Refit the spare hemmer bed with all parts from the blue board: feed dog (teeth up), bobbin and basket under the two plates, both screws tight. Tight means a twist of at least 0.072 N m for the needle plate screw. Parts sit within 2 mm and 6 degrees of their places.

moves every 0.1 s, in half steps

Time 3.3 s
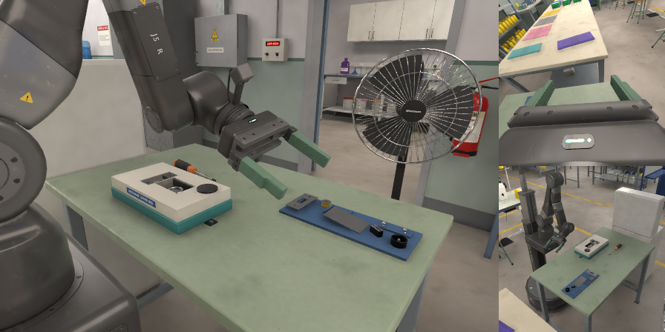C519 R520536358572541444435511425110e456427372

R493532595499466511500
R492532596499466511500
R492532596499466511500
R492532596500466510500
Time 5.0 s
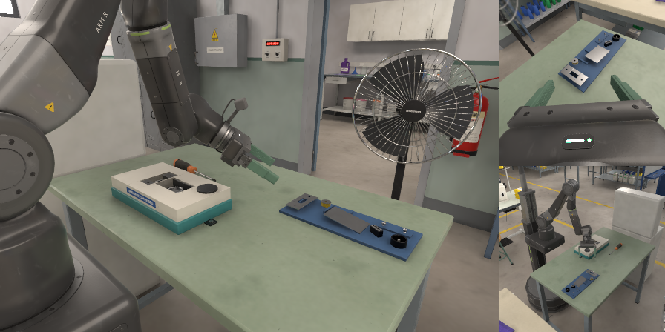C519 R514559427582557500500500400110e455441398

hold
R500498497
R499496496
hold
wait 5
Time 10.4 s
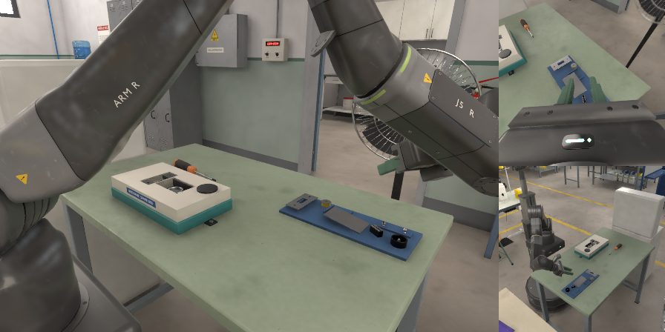C519 R569549399477557579596501527030e506466339

R497540500e501542502
R497538500e500542500
R497540500e500544500
R497542500e500544500
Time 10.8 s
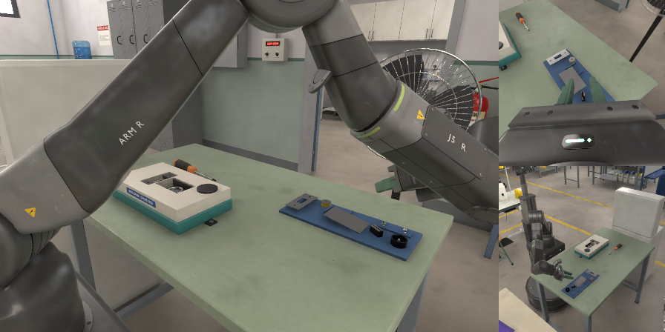C519 R569558399477557579596500527030e506476339

R497540500e500542500
R497540500e502542499
R497536500e500540500
R497536500e500542500
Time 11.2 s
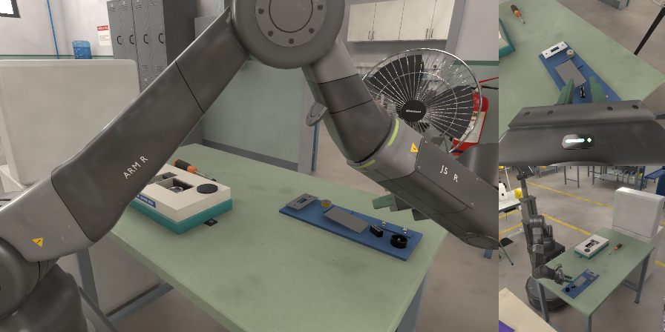C519 R569567399477557579596500527030e506485339

R497538500e500544500
R498536501e500542500
R498526501e497536500
R497512500e497522500
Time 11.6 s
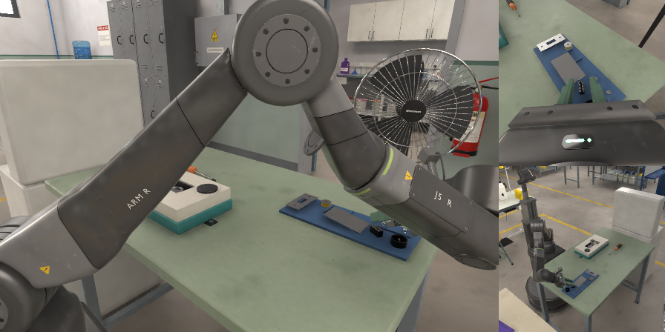C519 R569575399477557579596500527030e505493339

hold
hold
hold
hold
hold
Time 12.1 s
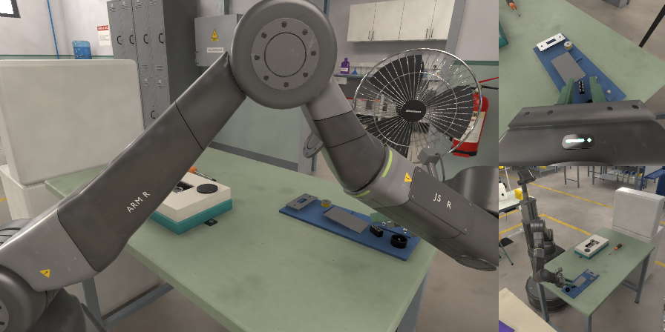C519 R569574399477557579596500527030e505494339

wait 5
R496498501
hold
hold
hold
R495514507500498500500
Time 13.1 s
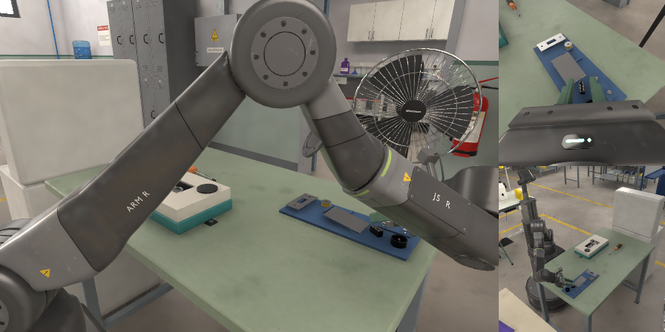C519 R568574399477557579596500527030e505494339

R490530510499494498500
R489530511
R491522507500496500500
R494512505
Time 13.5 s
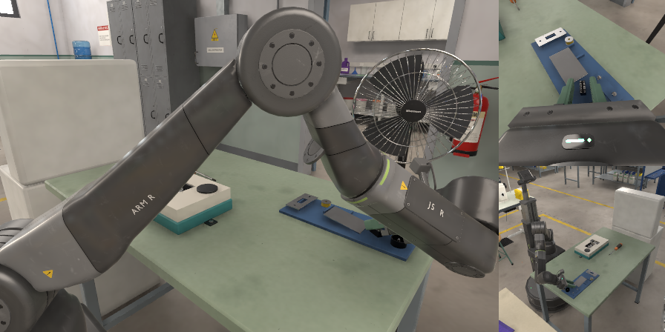C519 R567580401475557578595500530030e507497341

hold
hold
R499498498500500500470
hold
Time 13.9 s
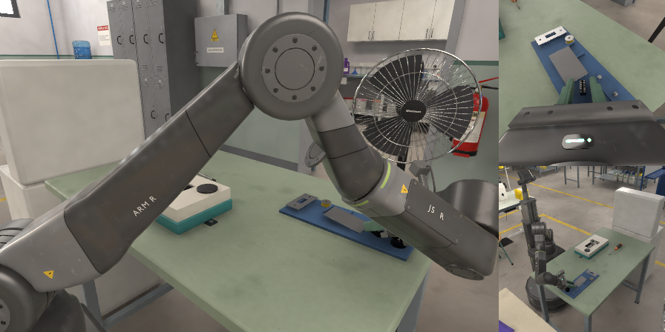C519 R567581401474557578595501531030e507497341

R497498500
hold
hold
hold
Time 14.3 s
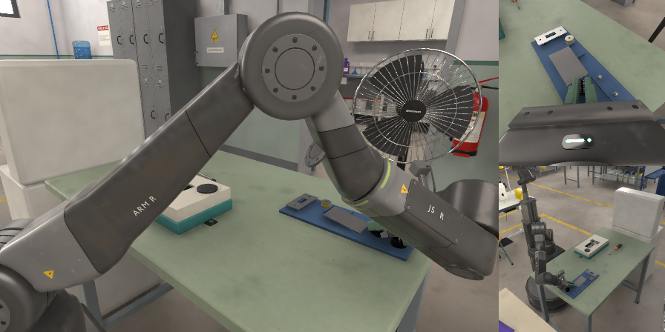C519 R567581401474557578595501531011e507497341

hold
hold
R496472501500500497500
R488446504499502496500
R460440514496506498500
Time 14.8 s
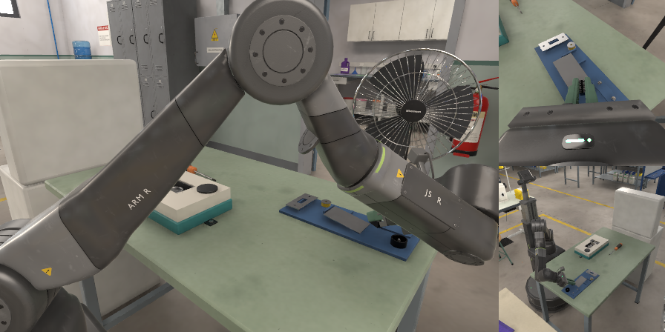C519 R565574402476558578595499530011e504493341

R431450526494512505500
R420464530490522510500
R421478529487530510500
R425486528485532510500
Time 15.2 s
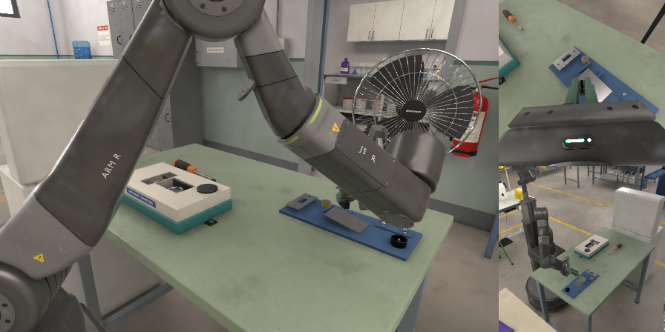C519 R548567409486563577599507512011e488478344

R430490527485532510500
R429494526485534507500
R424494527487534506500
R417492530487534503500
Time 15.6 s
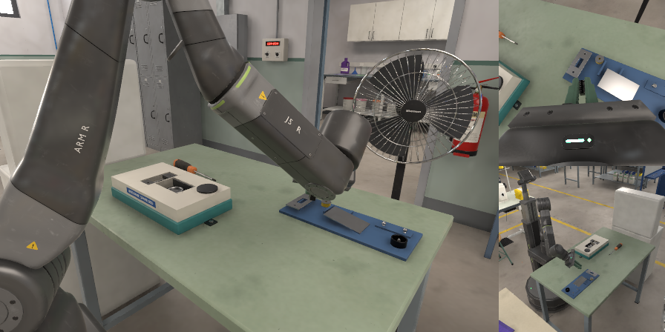C519 R533566415502570571598513485011e470467347

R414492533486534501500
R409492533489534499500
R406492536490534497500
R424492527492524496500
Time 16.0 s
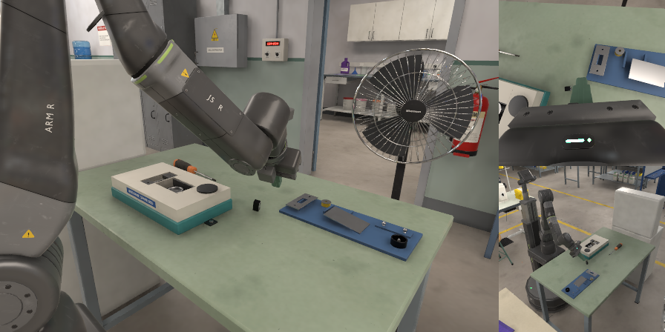C519 R513565423520576562591509460000e449459349

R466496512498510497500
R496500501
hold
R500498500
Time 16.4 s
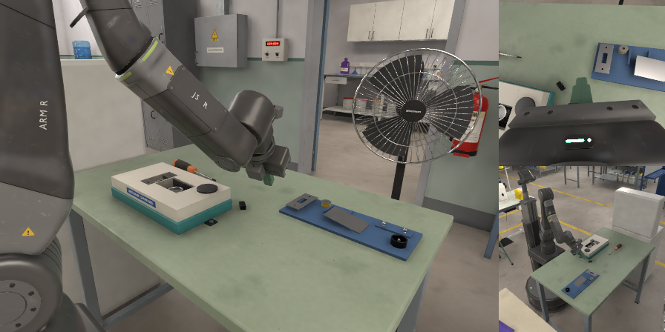C519 R511565423522576561590508458000e445458349

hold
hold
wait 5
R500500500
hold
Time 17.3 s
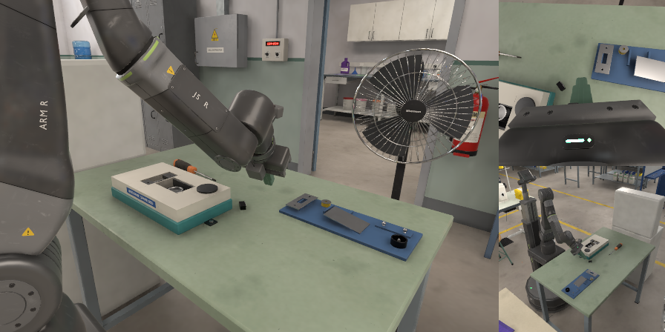C519 R511564423522576561590508458000e445458349

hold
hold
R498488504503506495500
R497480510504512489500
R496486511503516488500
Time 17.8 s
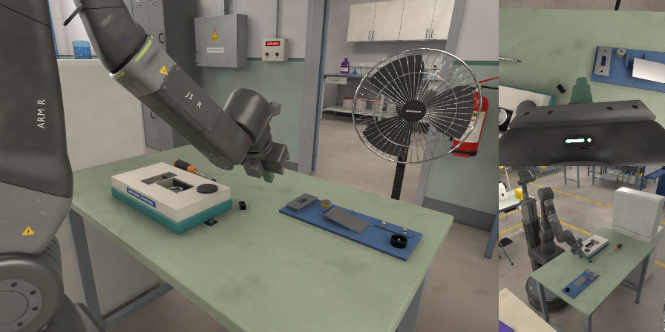C519 R511562424527574561589506454000e442457349

R496496511500518487500
R496502508496522488500
R497504505493524491540
R497508505491528492540
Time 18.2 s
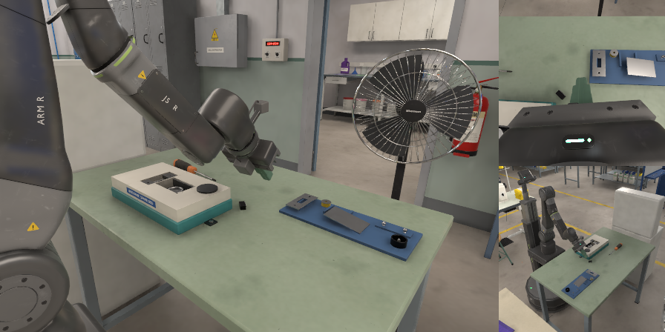C519 R511563426542573554581497441000e438457351

R498508507490532490540
R498508507489534489540
R498508507489532489521
R497508505485530494500
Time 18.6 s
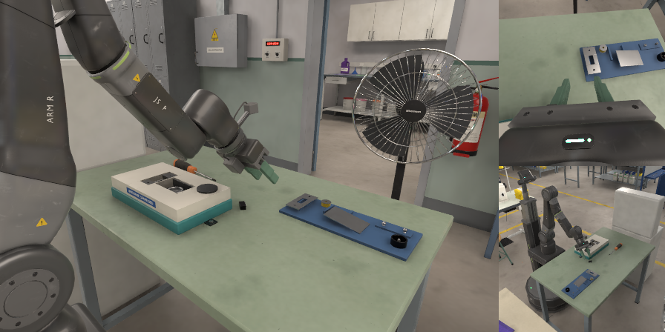C519 R510564428557573538566488425046e437458357

R495510504482530499500
R491512502480530503500
R491512502479530509500
R490510500483530514500
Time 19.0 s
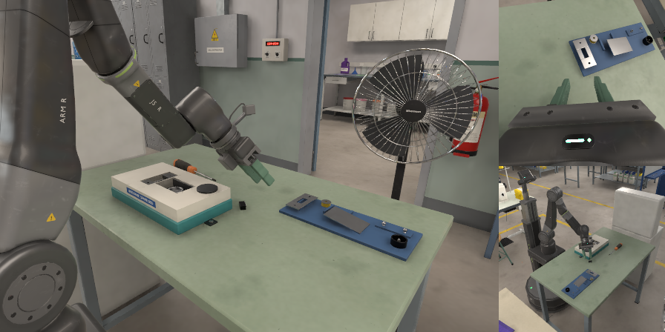C519 R509567429562578511545476414046e436460367

R490510500485528517500
R490510500486526521500
R490510500489524524500
R487510500491524527500
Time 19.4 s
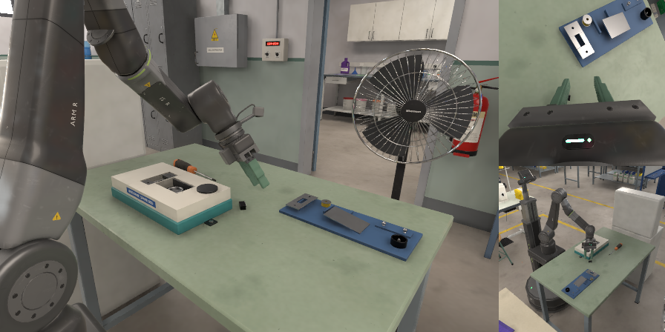C519 R507570429549587491532473409046e438463374

R487508500492522529500
R488508501494520528500
R488508501495518529500
R487506503498518532500
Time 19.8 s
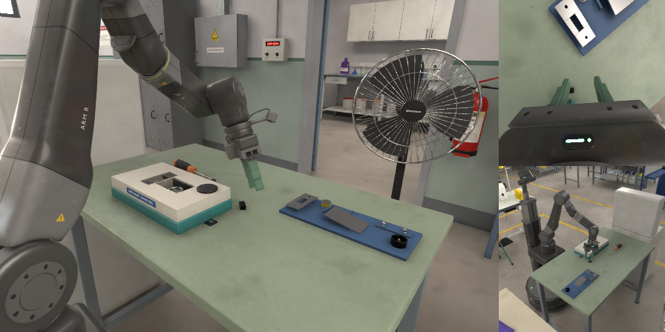C519 R504571430530594482524474407046e442466380

R487506503498516532500
R487506503499514534500
R488506504502512534500
R488504504502510534500
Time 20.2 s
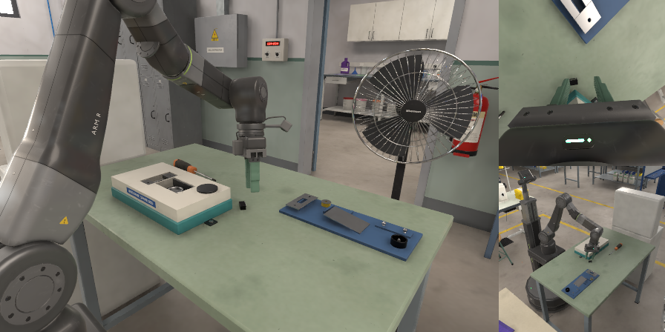C519 R501573431500598479519479404046e448469383

R487504503502508534500
R487504503504508535500
R488504504507506535500
R489502506507504535500
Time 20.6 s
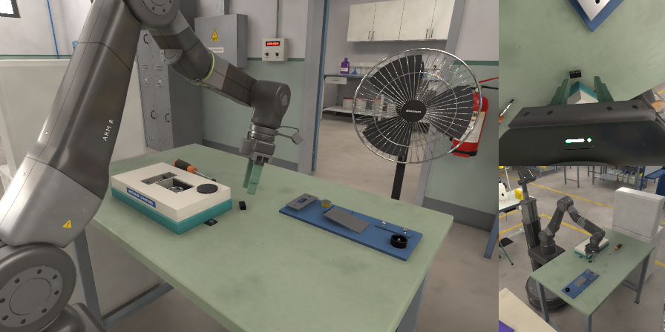C519 R498574432473595483518487403046e456473386

R488502504507504535500
R488506504507504535500
R488508504507502535500
R491516505504500525500
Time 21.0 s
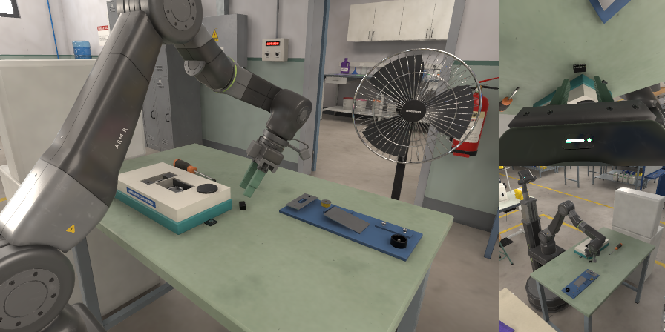C519 R496576434449585488518498402046e464479389

R496520501503500513500
R496514498
hold
hold
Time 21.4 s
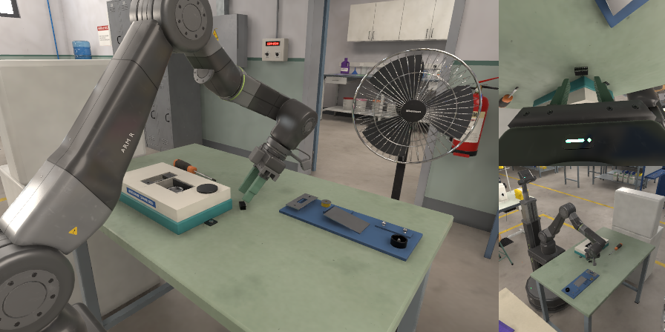C519 R495579434444582489518500402046e467481390

hold
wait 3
R499508498
R497516500
R497516500
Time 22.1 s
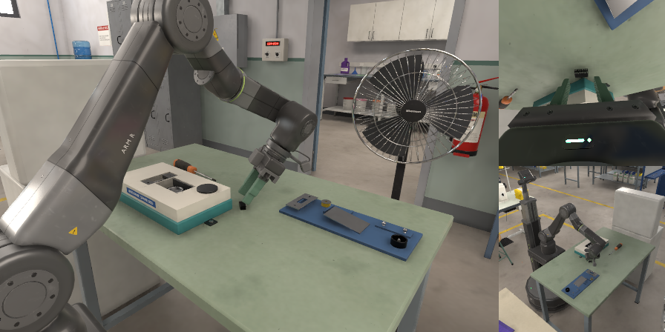C519 R495581434444582489518500402046e467482391

R500512500
R500516500
R499520498
R499514498498500501500
